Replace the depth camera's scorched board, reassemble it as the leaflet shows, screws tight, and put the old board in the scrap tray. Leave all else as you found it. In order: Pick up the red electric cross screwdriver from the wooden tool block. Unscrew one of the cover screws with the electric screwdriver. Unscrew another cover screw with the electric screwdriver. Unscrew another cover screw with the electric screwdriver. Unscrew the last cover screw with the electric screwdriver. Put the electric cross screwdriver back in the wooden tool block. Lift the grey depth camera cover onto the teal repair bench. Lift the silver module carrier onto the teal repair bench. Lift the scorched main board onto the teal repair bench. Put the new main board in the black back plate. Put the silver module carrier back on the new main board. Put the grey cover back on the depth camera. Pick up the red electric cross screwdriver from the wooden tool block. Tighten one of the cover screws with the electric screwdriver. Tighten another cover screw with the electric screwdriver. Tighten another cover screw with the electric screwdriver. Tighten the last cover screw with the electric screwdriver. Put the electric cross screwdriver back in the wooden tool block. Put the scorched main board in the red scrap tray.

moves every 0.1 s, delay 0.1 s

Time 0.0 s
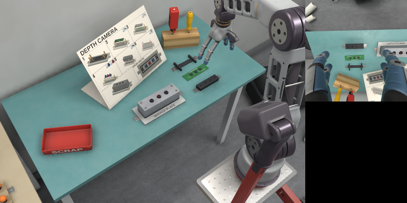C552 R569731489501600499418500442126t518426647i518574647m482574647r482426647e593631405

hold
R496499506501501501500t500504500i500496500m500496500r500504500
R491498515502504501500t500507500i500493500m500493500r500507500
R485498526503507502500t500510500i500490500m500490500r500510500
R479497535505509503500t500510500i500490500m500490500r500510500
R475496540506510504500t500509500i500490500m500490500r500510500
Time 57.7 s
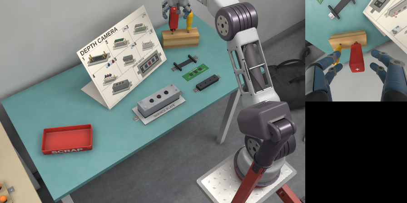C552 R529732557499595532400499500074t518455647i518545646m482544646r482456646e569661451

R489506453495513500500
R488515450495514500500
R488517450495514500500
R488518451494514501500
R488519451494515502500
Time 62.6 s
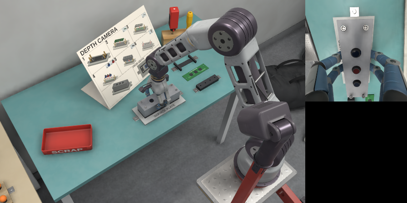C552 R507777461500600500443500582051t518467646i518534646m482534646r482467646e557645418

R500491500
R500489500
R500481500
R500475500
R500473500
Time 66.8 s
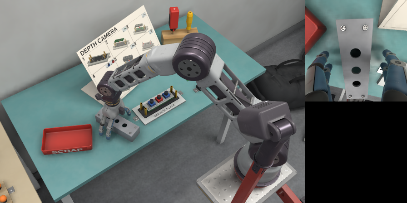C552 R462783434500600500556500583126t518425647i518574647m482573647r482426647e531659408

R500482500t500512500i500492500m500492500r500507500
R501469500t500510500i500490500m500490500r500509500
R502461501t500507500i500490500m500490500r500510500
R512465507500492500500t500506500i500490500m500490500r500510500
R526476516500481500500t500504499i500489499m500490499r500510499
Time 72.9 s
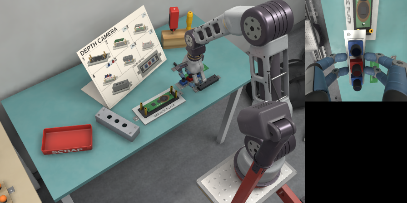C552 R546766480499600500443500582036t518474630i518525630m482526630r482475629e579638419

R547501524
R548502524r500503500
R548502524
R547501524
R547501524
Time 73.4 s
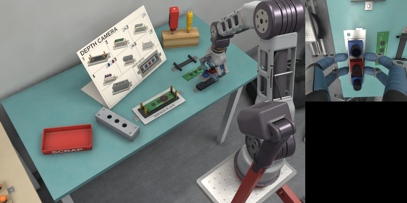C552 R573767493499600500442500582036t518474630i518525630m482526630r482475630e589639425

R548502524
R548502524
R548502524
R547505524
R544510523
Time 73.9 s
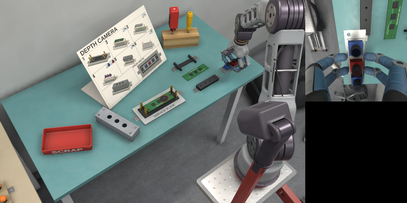C552 R599768506499600500442500582036t518474630i518525630m482526630r482475630e599642433

R534523518
R522534511
R510536505
R503530501
R500520500
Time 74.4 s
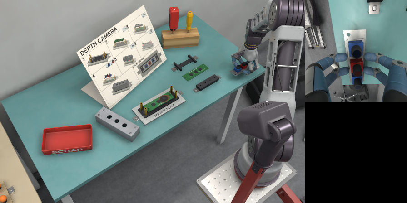C552 R613783513499600500442500582034t518475629i518525630m482524629r482476630e607651446

R500513500t500504500i500494499m500495499r500505498
R499509500t500504500i500494499m500494499r500506498
R499508500t500496503i500505502m500505502r500495501
R499508500t500490504i500511502m500510502r500490502
Rt500485506i500515503m500514503r500486503
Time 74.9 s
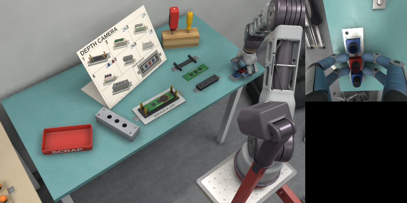C552 R613788513500600500442500582028t518478626i518522630m482523629r482477629e607654449

Rt500484507i500509501m500509501r500491502
Rt500484508i500504501m500503501r500497501
Rt500483509r500501500
Rt500483509m500499500
Rt500492505i500499500
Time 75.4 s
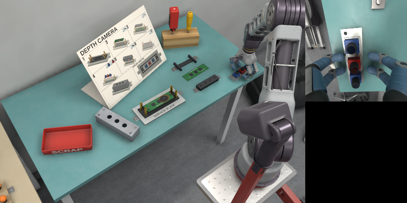C552 R613789513500600499442500582055t518463633i518533632m482533632r482467632e607654450

Rt500502501
Rt500504500
R500502500t500505500
Rt500505500
Rt500504500
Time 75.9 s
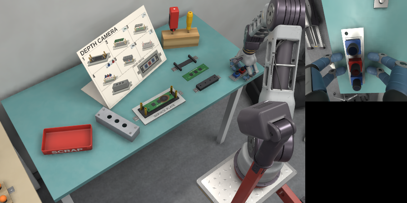C552 R613789512500600499442500582052t518465632i518532632m482533631r482467632e607655450

R500499501t500503500
R500489500t500502500
R499476500
R499462500t500500499
R498454500t500499500
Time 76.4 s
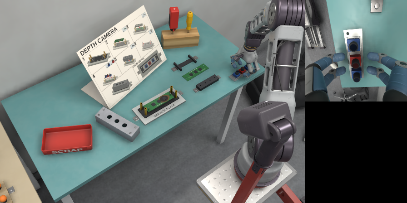C552 R613782513500600500442500582048t518469632i518532632m482533631r482467631e607652447

R491455495t500499500
R480462489t500499500
R466476483
R457490478
R452497476
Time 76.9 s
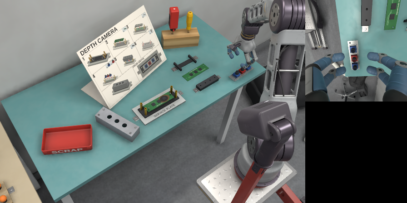C552 R601763507500600500442500582049t518468631i518532632m482533631r482467631e602642433

R452499476
R452500476
R452500476
R452500476
R452500476
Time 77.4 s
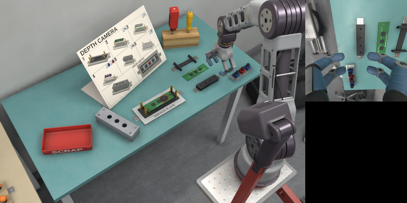C552 R575763494501600501442500582049t518467631i518532632m482533631r482467631e592638424

R452500476
R452500476
R453500476
R452500476
R452500476
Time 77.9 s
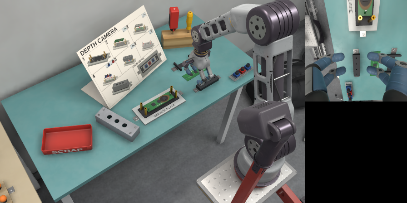C552 R548763481501600501442500582049t518467631i518532632m482533631r482467631e582637418

R452500476
R452500476
R453500477499500501500
R454502477
R457504478
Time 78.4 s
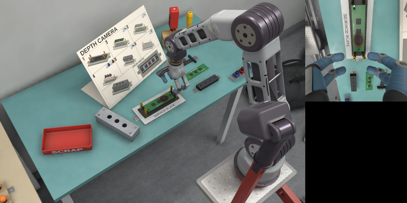C552 R522763468501600500442500582049t518467631i518532632m482533631r482467631e572638414

R467506484
R479508490
R489505495
hold
hold
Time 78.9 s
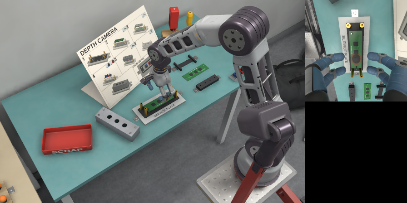C552 R509765462500600500442500582049t518467631i518532632m482533631r482467631e563641414

hold
R501511500500501500500
R500523500
R500530500
R500530500
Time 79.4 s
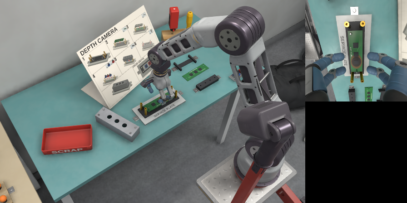C552 R509772462500600500443500582049t518467631i518532632m482533631r482467631e561642416

R500523501
R500515500
R500510500
R500509500
hold
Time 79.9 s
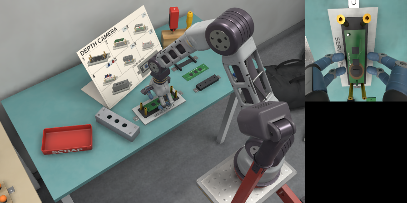C552 R509782462500600500443500582049t518467631i518532632m482533631r482467631e556647421

hold
R500500500
Rt500503499i500497499m500496499r500503499
Rt500505499i500495499m500495499r500505499
hold
Rt500503500i500495500m500495500r500505500
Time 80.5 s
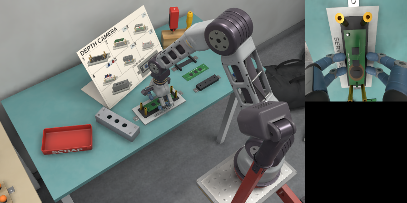C552 R509783462500600500443500582043t518471631i518529631m482529631r482471631e555647421

Rt500505500i500495500m500495500r500505500
Rt500505500i500495500m500495500r500505500
Rt500501499i500498499m500498499r500502499
Rt500502499i500495498m500495498r500504498
Rt500502498
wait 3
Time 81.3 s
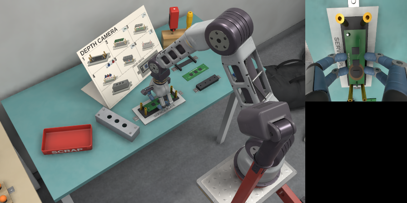C552 R509783462500600500443500582036t518473630i518525630m482526630r482474630e555647421

R500497500
R500493500
R500490500
R500489500
R500486500
R501481501
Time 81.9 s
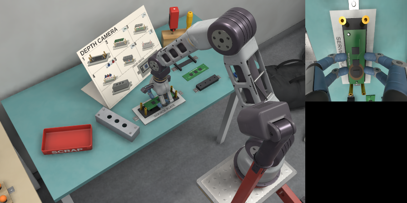C552 R509779462500600500443500582036t518473630i518525630m482525630r482474630e557646419

R506473505
R513469510
R524477521
R535489530
R540497534
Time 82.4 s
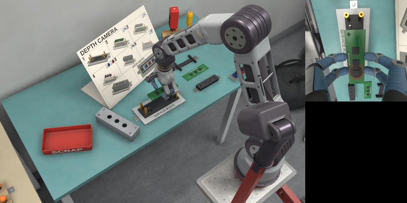C552 R515766467500600500443500582036t518473630i518525630m482525630r482474630e566641416

R540500535
R540502535
R540502535
R540502535
R540503534
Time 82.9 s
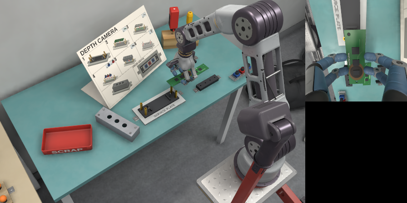C552 R537766486499600500443500582036t518473630i518525630m482525630r482474630e575641424

R539502534
R539502535
R540502535501499499500
R540502534
R540502534
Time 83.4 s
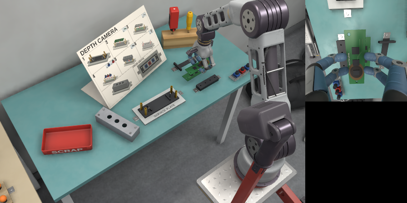C552 R559767505500600500443500582036t518473630i518525630m482525630r482474630e583644434

R540502535
R540502535
R539503535
R539505534
R537511532
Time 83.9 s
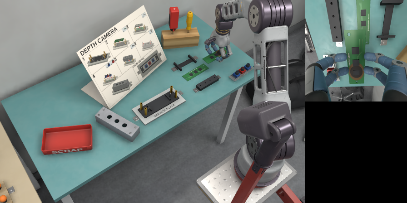C552 R581768524500600500442500582036t518473630i518525630m482525630r482474630e592651446

R528524524
R517536515
R507537507
R502530502
R500520500
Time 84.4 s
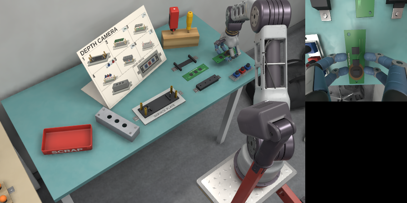C552 R595782535500600500442500582036t518473630i518525630m482525630r482474630e598662458

R500512500
R499508500
R499507500t500502500i500497499m500497499r500503500
Rt500501500i500499500m500499500r500501500
R500501500t500499500i500501500m500501500r500499500
